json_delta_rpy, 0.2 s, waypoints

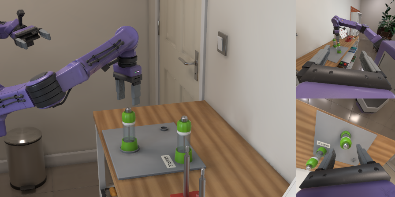R 500 -407 1087, 0 0 -100, -23 97 0, 67. L 338 58 1221, 13 -99 -7, -97 -12 -21, 94. Camera -171 -1675 1630, 48 80 -35, 86 -51 -1

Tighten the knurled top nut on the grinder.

{"right": {"position": {"x": 0.2, "y": 1.0, "z": 38.9}, "rotation": {"roll": -0.1, "pitch": 0.1, "yaw": 0.0}, "grip": 0.75}, "left": {"position": {"x": -0.3, "y": 0.7, "z": -0.4}}}
